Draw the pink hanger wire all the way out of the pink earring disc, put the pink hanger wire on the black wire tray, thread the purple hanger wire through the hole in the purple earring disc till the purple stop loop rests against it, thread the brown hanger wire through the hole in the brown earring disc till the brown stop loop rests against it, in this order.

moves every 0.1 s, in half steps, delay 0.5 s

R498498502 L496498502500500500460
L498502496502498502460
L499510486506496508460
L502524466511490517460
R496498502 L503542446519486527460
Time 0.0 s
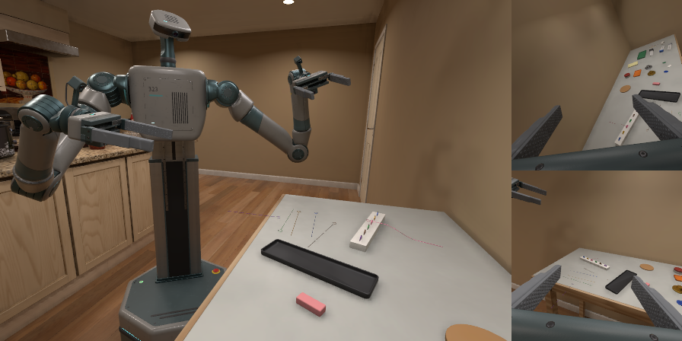C512 R448514402598520504502509400128e332553444 L565477479529524407409536481128e553541566

L503558428526480535469
L504572414530476541500
L504580410532470544500
L506584410532468542500e561374485
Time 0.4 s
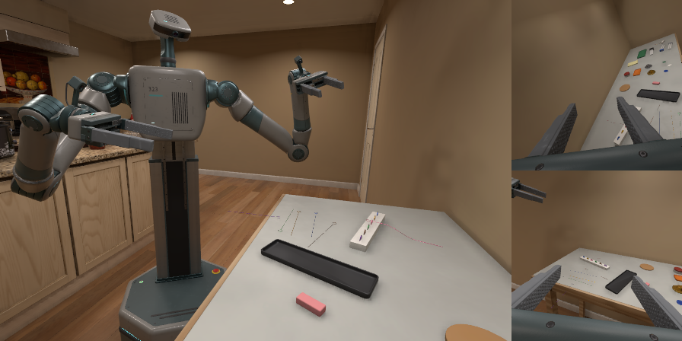C512 R448514402598520504502509400128e332553444 L565478477530527408408533480048e554539566

L506584418530468539500e557366485
L505578428526470533500e547378480
L505572438523474529500e532408459
L507570444521474525500e521440443
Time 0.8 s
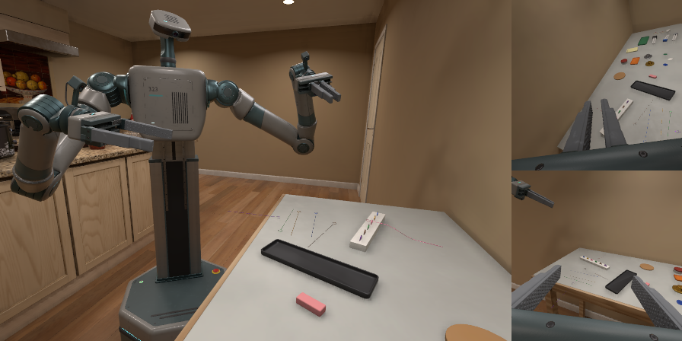C512 R448514402598520504502509400128e332553444 L566489463532547418405517473017e562527564

L507576440521472525500e506490408
L507584434523470525500
L504594426525468527500
R498498500 L502602420527466525500e476540363
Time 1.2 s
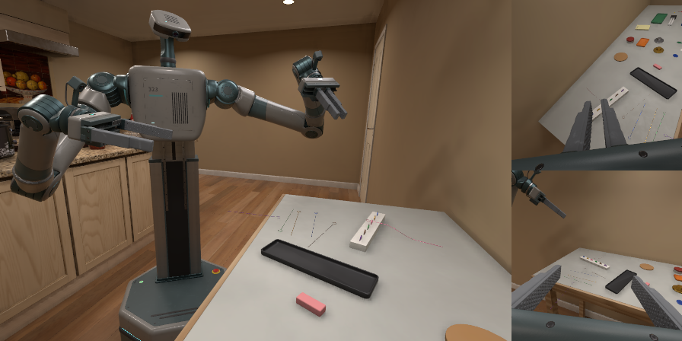C512 R448514402598520504502509400128e332553444 L568502451533565432409504459017e570507561

L500610418529462525500e474522369
L502614420529460521500e474508377
L502610424527462519500e471502385
L503604432523464517500e467508394
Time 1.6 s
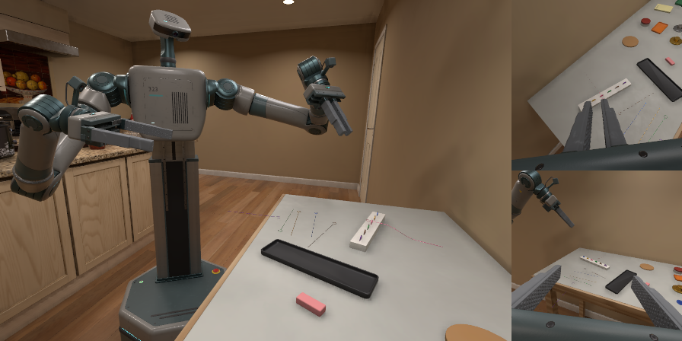C512 R448514402598520504502509400128e332553444 L570515441533578446417497445017e570508545

L503584444519470513500
L502564458514478509500
L499538474508486504500
L499518488
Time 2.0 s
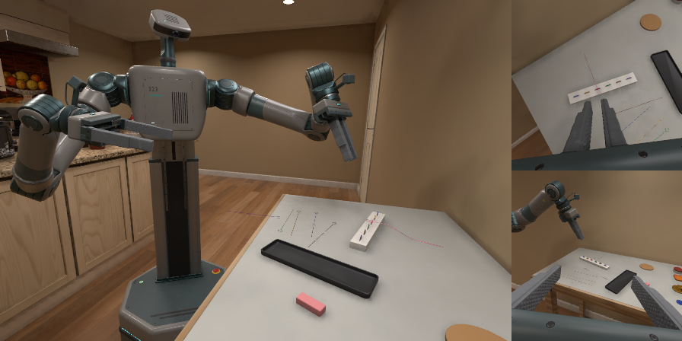C512 R448514402598520504502509400128e332553444 L571534428530589467431497428017e566511525

hold
hold
L498498502500500500500
hold
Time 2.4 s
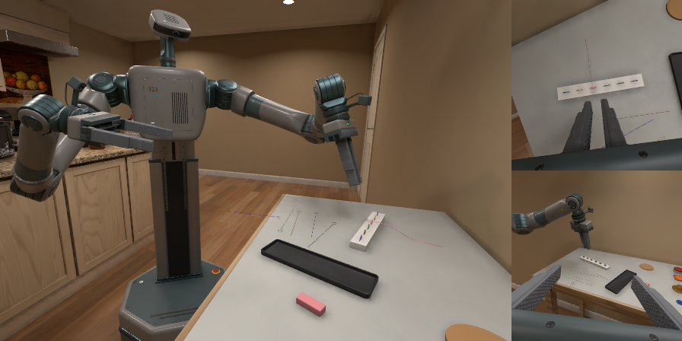C512 R448514402598520504502509400128e332553444 L571546419528594480442500419017e561512513

L498498502
L500500502502500502500
L502506500504500506500
L504514500509500512500
L508524498513500521500
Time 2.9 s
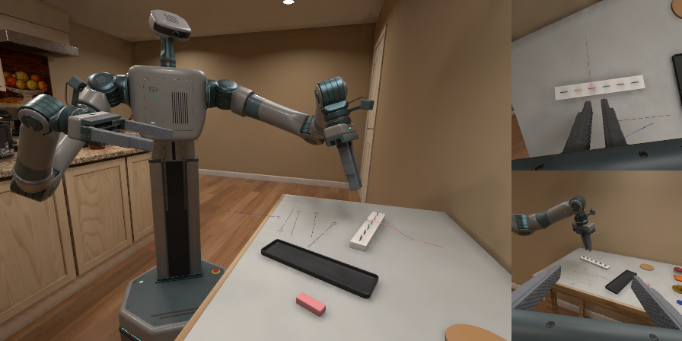C512 R448514402598520504502509400128e332553444 L571547419528594480443500418017e561513512

L512534499519500527500
L518542497523500531500
L520544497526500535500
L518548497526502537500
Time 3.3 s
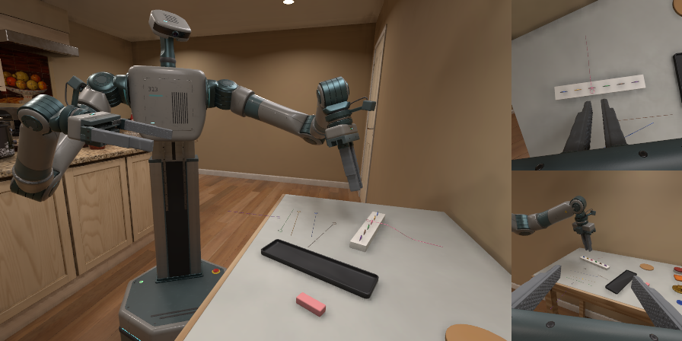C512 R448514402598520504502509400128e332553444 L572548419524596483443500418017e560513511

L518544497526500537500
L516544497524500533500
L512540499519500527500
L510540498513500519500
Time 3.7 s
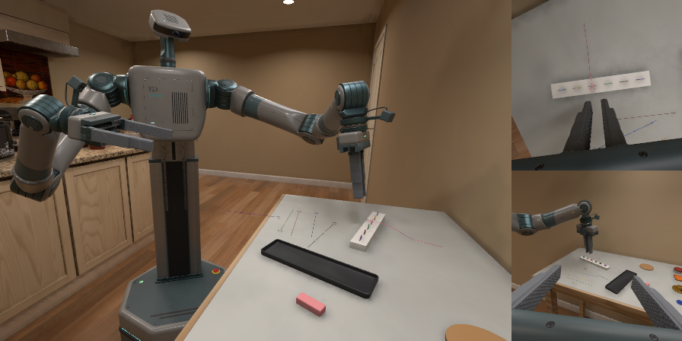C512 R448514402598520504502509400128e332553444 L575554418509599494443500418017e558511504

L506536500508500510500
L504530500
L502520502
hold
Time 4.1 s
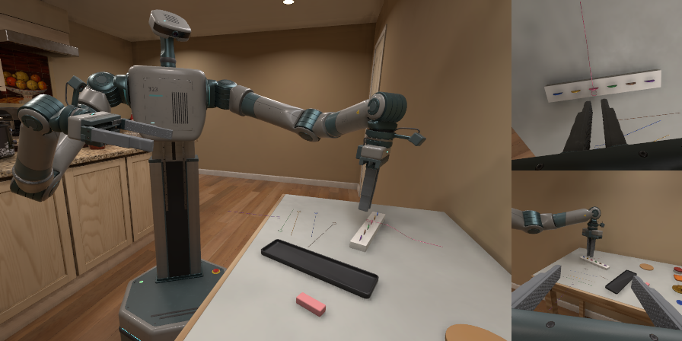C512 R448514402598520504502509400128e332553444 L578562417489599508442500418017e551506490

L498502502
hold
L496498502
hold
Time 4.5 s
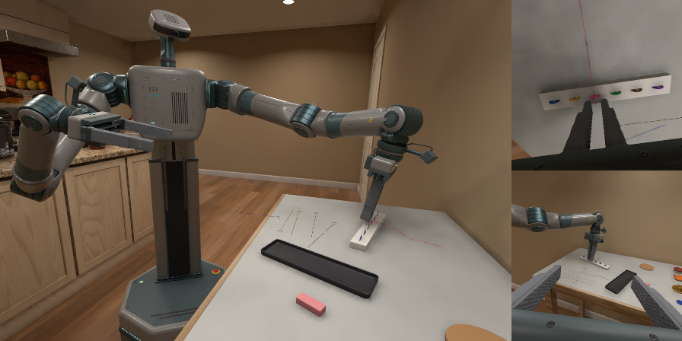C512 R448514402598520504502509400128e332553444 L579568417484598511442500418017e547503484

hold
hold
hold
hold
L496496504
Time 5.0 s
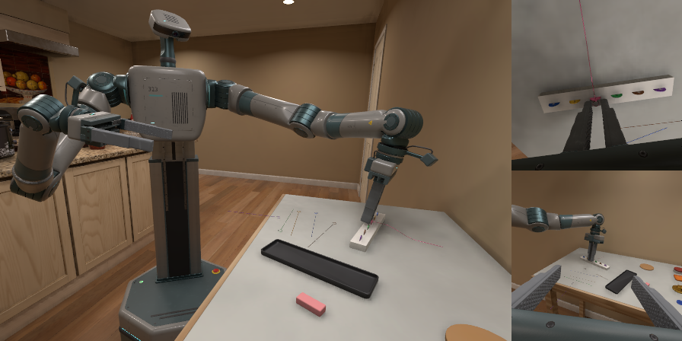C512 R448514402598520504502509400128e332553444 L580568417484598511442500418017e547503484

L494494506
hold
L494494506
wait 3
L498498502
hold
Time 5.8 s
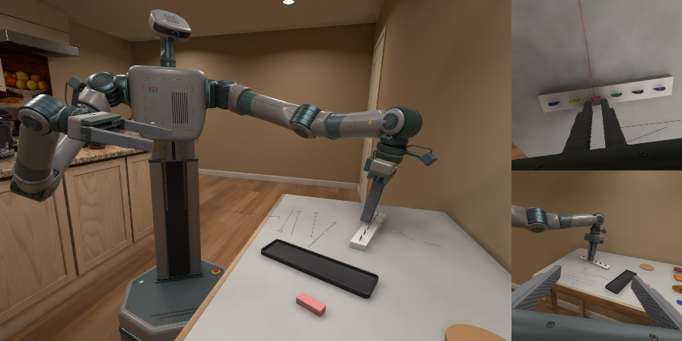C512 R448514402598520504502509400128e332553444 L579568417484598511442500418017e548504484

hold
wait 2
L498496504500500500497
L498496504500500500496
hold
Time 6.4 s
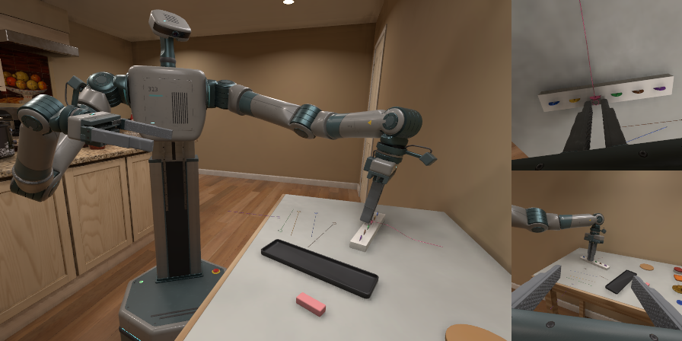C512 R448514402598520504502509400128e332553444 L579568417484598511442500418017e547504484

L496496502500500500497
hold
hold
hold
hold
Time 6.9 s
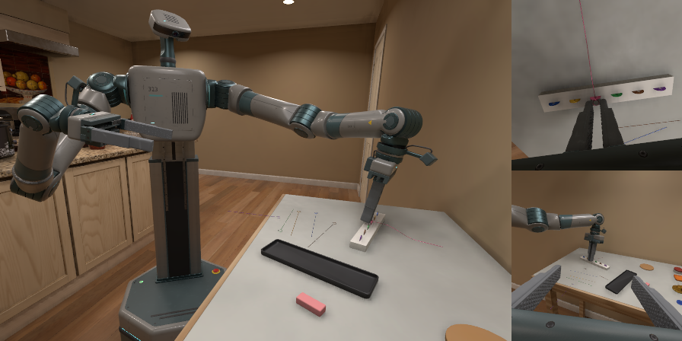C512 R448514402598520504502509400128e332553444 L579568417484598511442500418013e547503484

L485498511
L475498519
L463498528
L456496534
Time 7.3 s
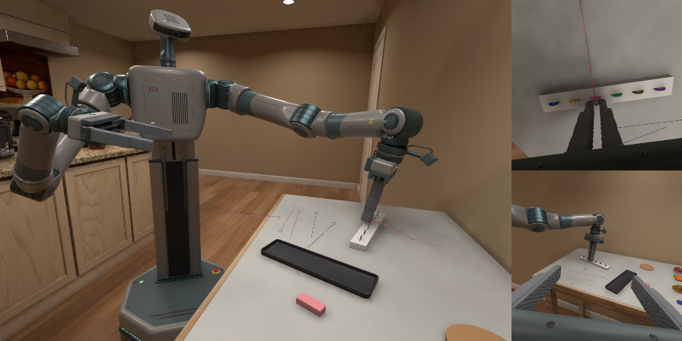C512 R448514402598520504502509400128e332553444 L579568417484598511442500418011e547503484

L448492540
L444488541e529524557
L440482545e535508562
L436478547e539490562
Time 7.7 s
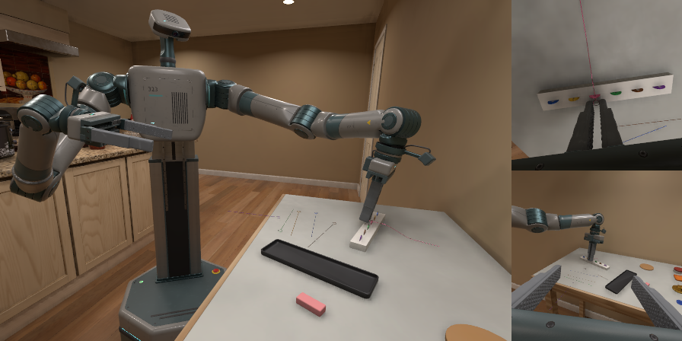C512 R448514402598520504502509400128e332553444 L577568418485598511442500418011e550507488

L432478551e539480560
L430480551e537472558
L427484553e535468554
L427488553e530474549
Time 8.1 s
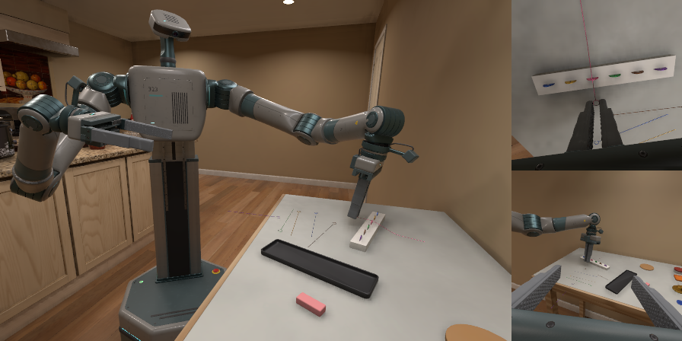C512 R448514402598520504502509400128e332553444 L570567424485598511442500418011e555512499

L425492555e524486545
L425492555
L428484551
L434474539
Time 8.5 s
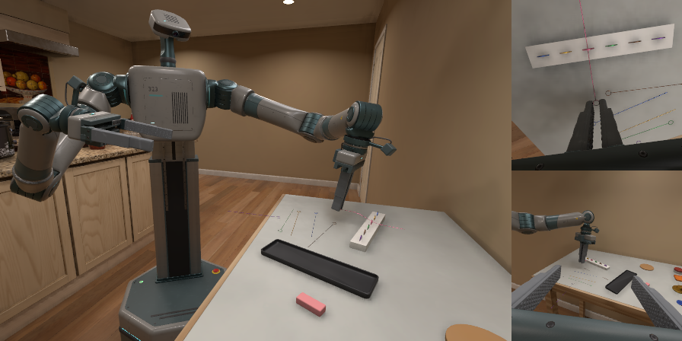C512 R448514402598520504502509400128e332553444 L560564431485598511442500418011e561508509

L438470495498502500500
L443472443496502496500e479486435
L443480397494502494500e461484394
L444488373494502492500
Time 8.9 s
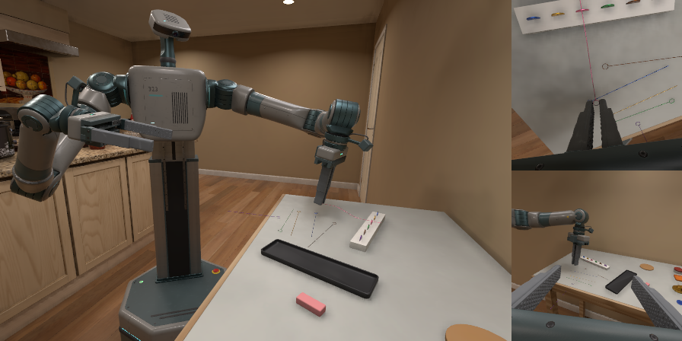C512 R448514402598520504502509400128e332553444 L549563439485598511442500418011e565506517

L444494363494502490500
L442496363492502490500
L443494361490502490500
L443496361490502490500
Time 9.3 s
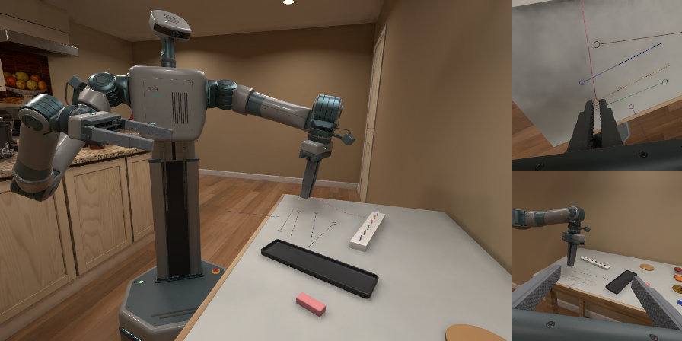C512 R448514402598520504502509400128e332553444 L539560438486599510442500419011e563505511

L443496361491502488500
L442498363491502488500
L448504371490502490500
L455512388490502490500
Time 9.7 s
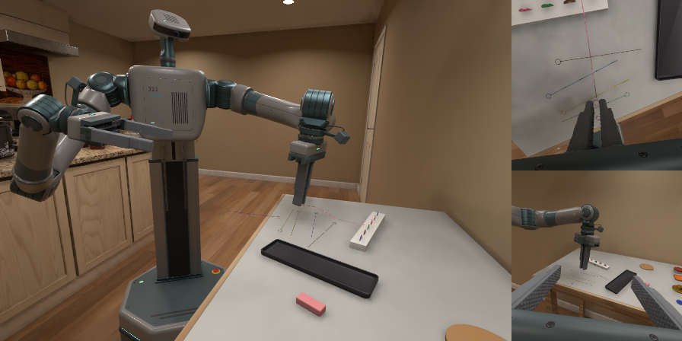C512 R448514402598520504502509400128e332553444 L531559416491599508441501419011e553504491

L470524422
L482530455
L493524482
hold
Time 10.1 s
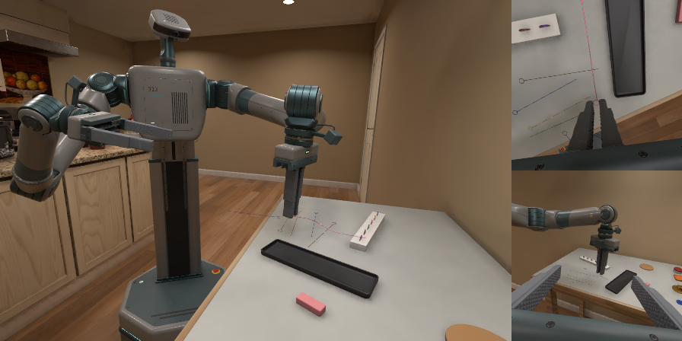C512 R448514402598520504502509400128e332553444 L521559391497600503440501420011e538501473

hold
hold
hold
hold
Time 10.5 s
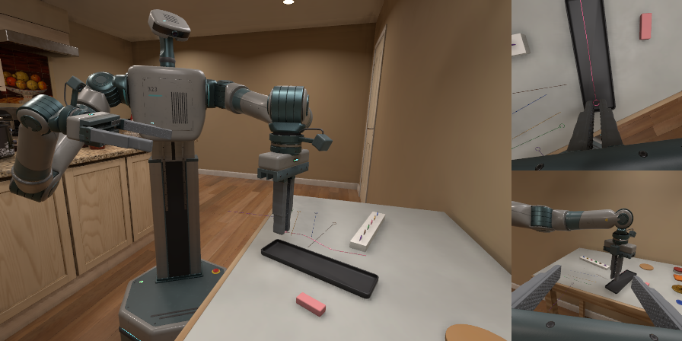C512 R448514402598520504502509400128e332553444 L517562381500600501439501420011e528501465

hold
L502500502
hold
hold
hold
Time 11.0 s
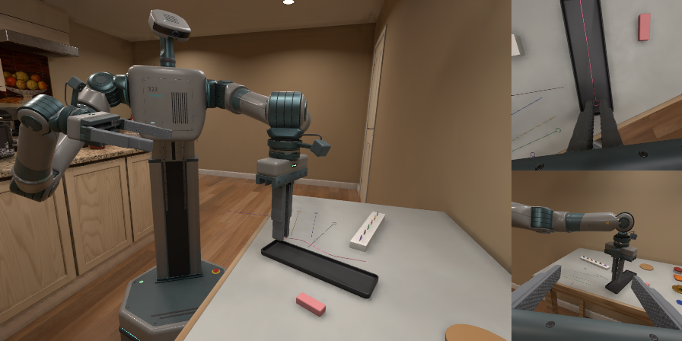C512 R448514402598520504502509400128e332553444 L517564381500600500439500420011e528501465

hold
L500510504
L500522504
L500536504
L500542502
L498538502
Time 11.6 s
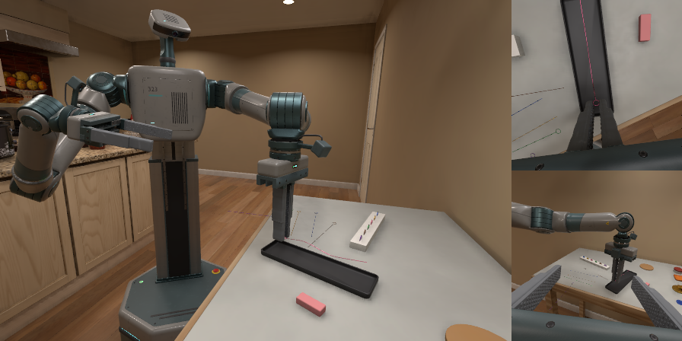C512 R448514402598520504502509400128e332553444 L517564380500600500439500420011e528501465

L498526502
L498514502
L500508502
hold
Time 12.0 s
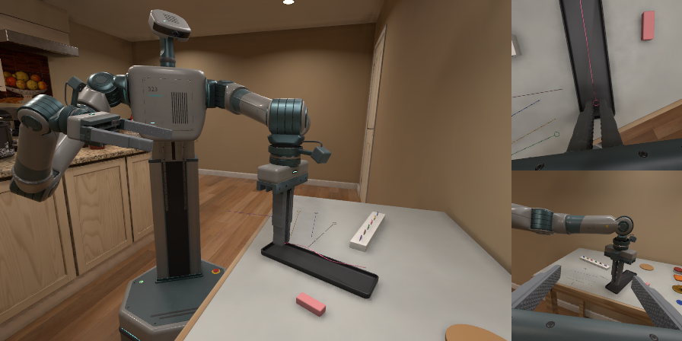C512 R448514402598520504502509400128e332553444 L518569381500600500439500420011e528503466

hold
hold
L500500504500500500504
hold
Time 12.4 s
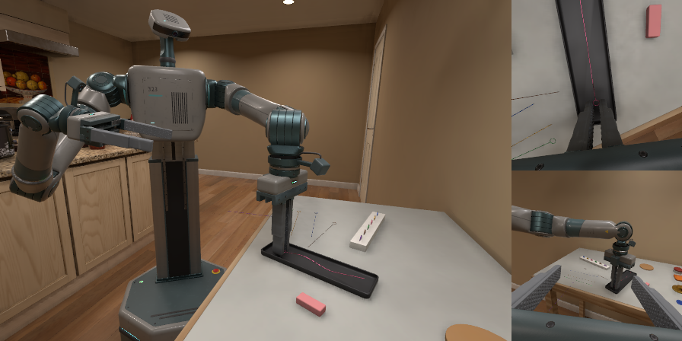C512 R448514402598520504502509400128e332553444 L517573381500600500439500420011e527505466

hold
hold
hold
L498498504
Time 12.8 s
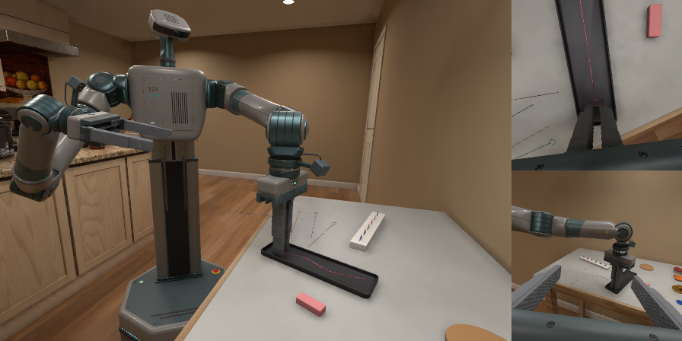C512 R448514402598520504502509400128e332553444 L518573380500600500439500420015e527505466

L498496504
hold
hold
hold
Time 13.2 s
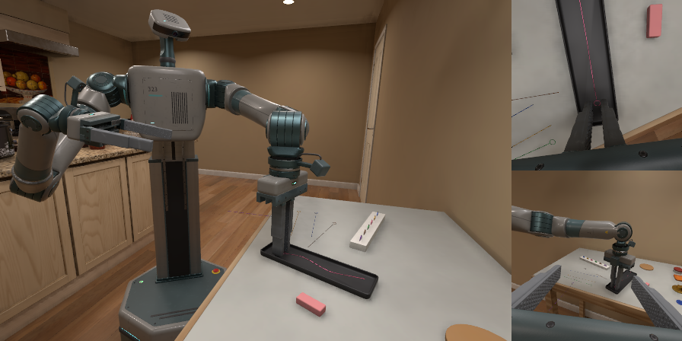C512 R448514402598520504502509400128e332553444 L518573381500600500439500420015e527505466

hold
L498494502
hold
hold
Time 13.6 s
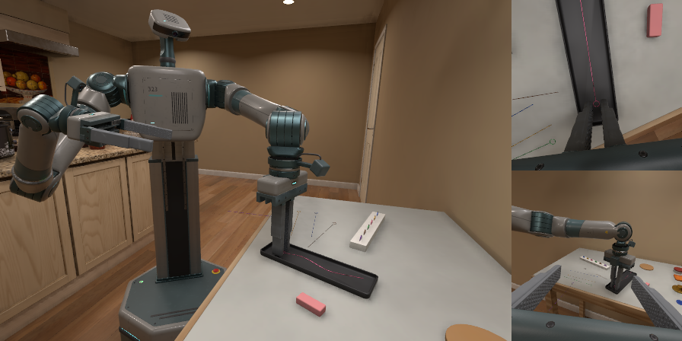C512 R448514402598520504502509400128e332553444 L517573381500600500439500420015e527505466

hold
hold
hold
hold
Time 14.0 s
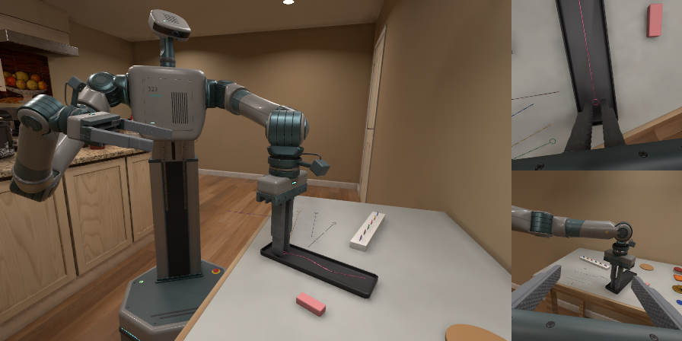C512 R448514402598520504502509400128e332553444 L517573381500600500439500420015e527505466

hold
hold
hold
hold
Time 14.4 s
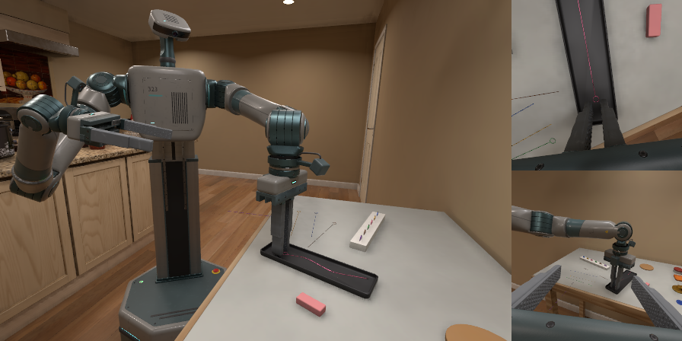C512 R448514402598520504502509400128e332553444 L517572381500600500439500420015e527505466

hold
hold
hold
hold
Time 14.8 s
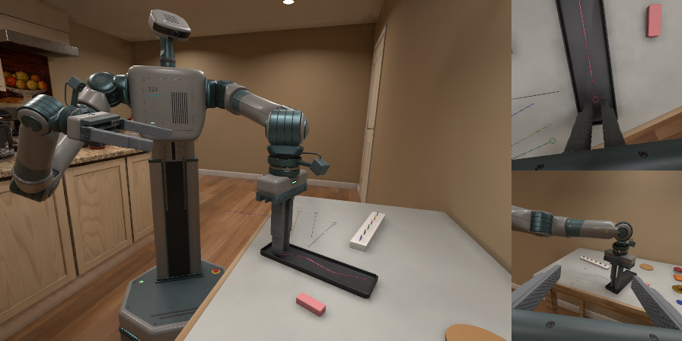C512 R448514402598520504502509400128e332553444 L517572381500600500439500420015e527505466

hold
hold
hold
hold
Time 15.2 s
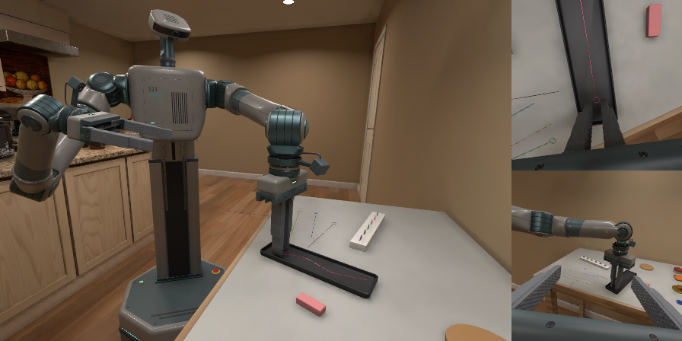C512 R448514402598520504502509400128e332553444 L517572381500600500439500420015e527505466

L500484502
L500470502500502500500
L500448506500508500500
L499436514500518498500
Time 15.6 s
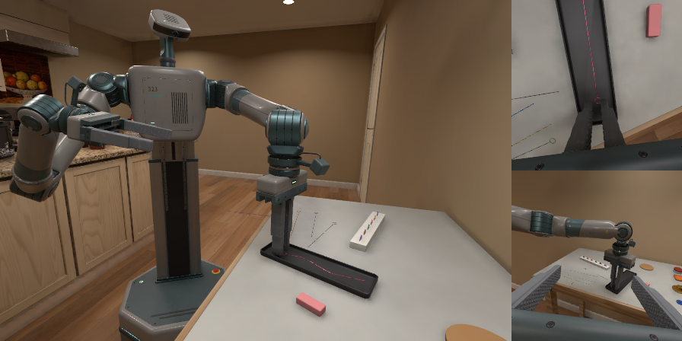C512 R448514402598520504502509400128e332553444 L517572381500600500439500420015e527505466

L501446528504536498500
L502466542506556496500
L504486552508572496500
L503494556510578496500
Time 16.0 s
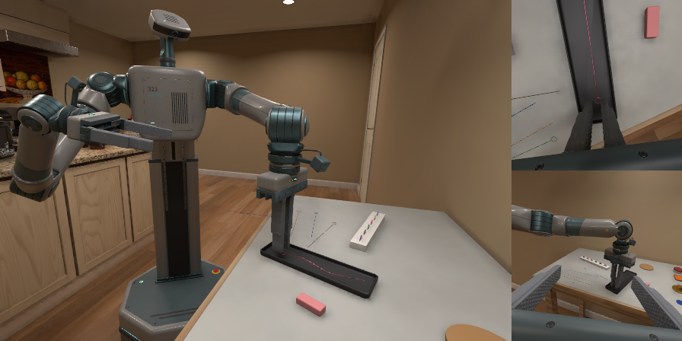C512 R448514402598520504502509400128e332553444 L517569381500600500438500421015e528503466

L503498558510580496500
L501498558510582496500
L503498558508582494500
L501498558508582494500
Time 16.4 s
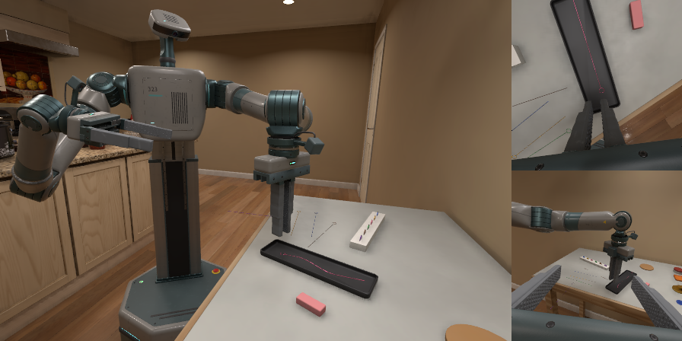C512 R448514402598520504502509400128e332553444 L518562386502600502421503439015e532500468

L503498558508580492500
L503498558506580492500
L503498556506580492500
L503498556504582492500
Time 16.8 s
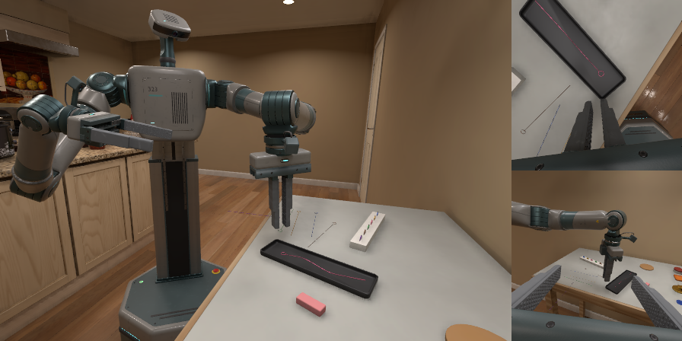C512 R448514402598520504502509400128e332553444 L518562394507600505402507480015e538500473

L501498556504582490500
L501498558502582490500
L503498558502580490500
L503498558500580490500
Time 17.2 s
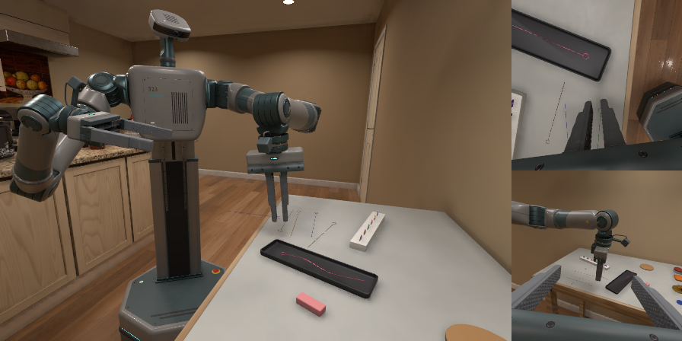C512 R448514402598520504502509400128e332553444 L519562403513599504404512524015e544499479

L503498558500580490500
L501498558498582492500
L501498558498582492500
L501498558496580492500
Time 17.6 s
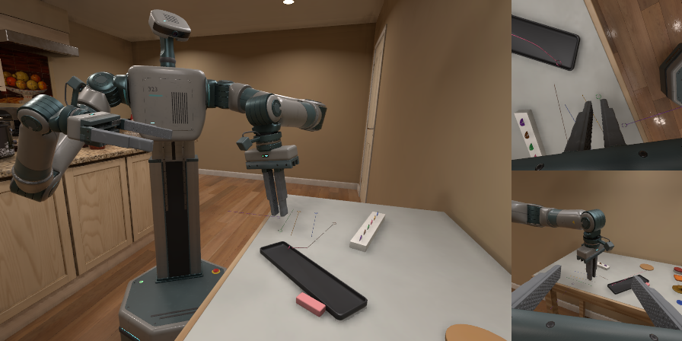C512 R448514402598520504502509400128e332553444 L519563412520598498425516564015e551498486

L503498556494580492500
L503498556494580492500
L502498552494574494500
L500498548496566494500
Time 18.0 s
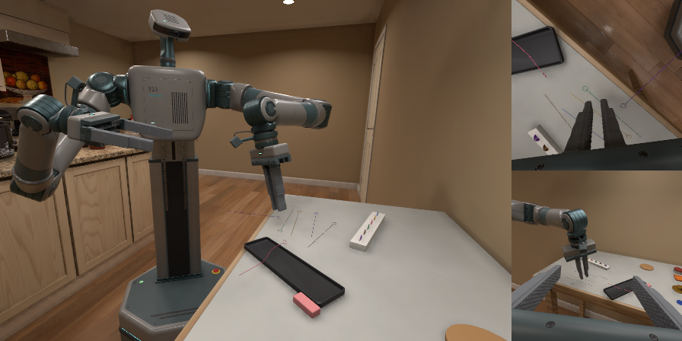C512 R448514402598520504502509400128e332553444 L520562421522597488461520590015e558496496

L500502536496550496500
L499506526498536496500
L499506514
L498504508
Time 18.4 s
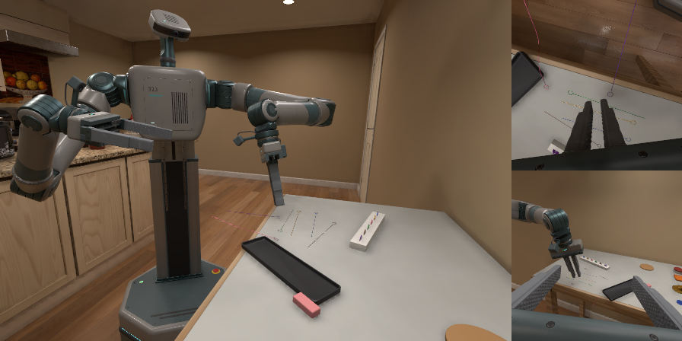C512 R448514402598520504502509400128e332553444 L521563429518595476504524597015e565495509

hold
hold
hold
hold
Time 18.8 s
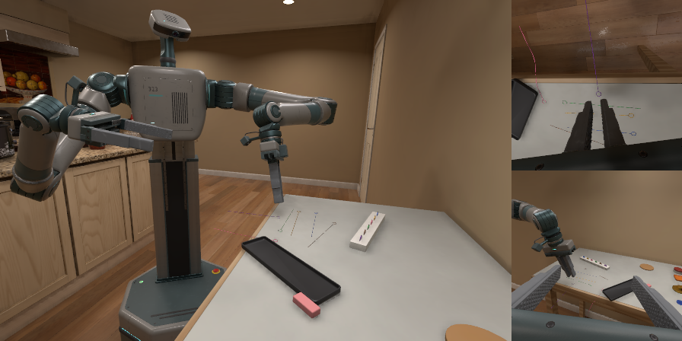C512 R448514402598520504502509400128e332553444 L521563434514594470527525593015e568494517

hold
L498498500
hold
L498500500
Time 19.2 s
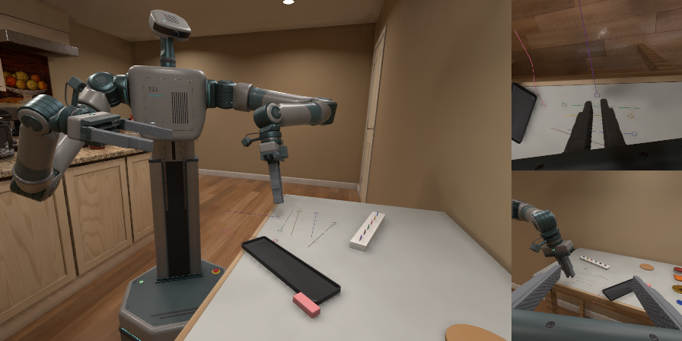C512 R448514402598520504502509400128e332553444 L521564434514594470528525593015e568494518

hold
hold
hold
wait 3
R504508502504500502460
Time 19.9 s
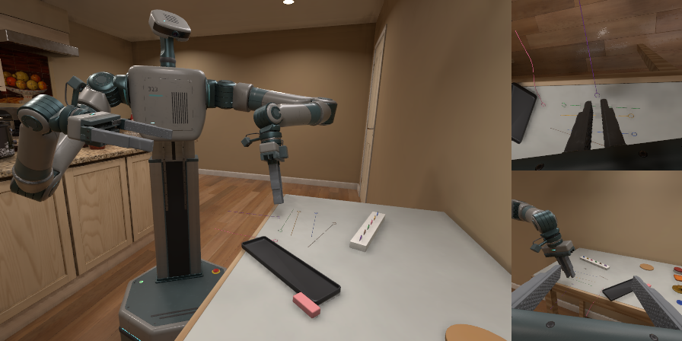C512 R448514402598520504502509400128e332553444 L521564434514594470528525593015e568494517

R514522503510502504460
R528544503520502509460
R540566504527504513460
R550584502535506518460
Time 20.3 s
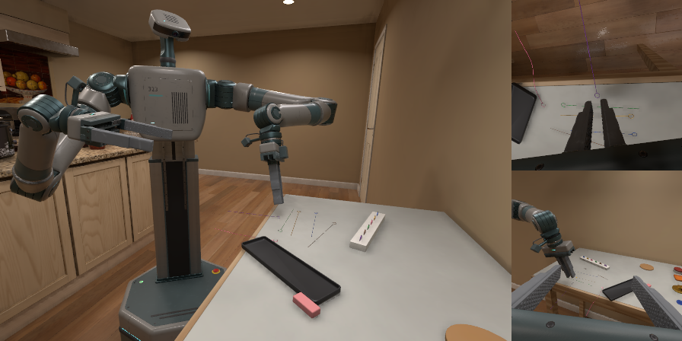C512 R448514402598520504502509400128e332553444 L521564434514594470528525593015e568494517

R558596503541506520472
R560602503545506522500
R562604503545506522500
R562606503545508524500e562508501
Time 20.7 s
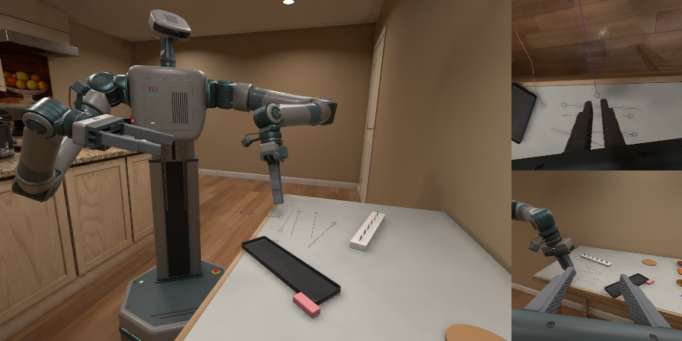C512 R452520402597524505501517402052e334554444 L521564434514594470528525593015e568494517

R562606503545508524500
R564606505545508524500
R564604505545508524500
R564604505543506522500
